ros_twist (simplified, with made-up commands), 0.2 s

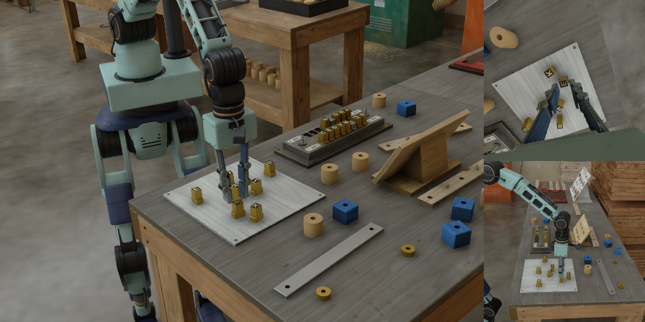R 609 100 67, 0 0 -100, 20 -98 0, 27. Base. Camera 1637 -174 704, -85 24 -47, 31 95 -7

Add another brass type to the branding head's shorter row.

twist: {linear: {x: 0.004, y: 0.004, z: -0.061}, angular: {x: 0.00, y: 0.00, z: 0.00}}
gripper: {position: 0.027}
cmd_vel: {linear: {x: 0.000, y: 0.000}, angular: {z: 0.00}}
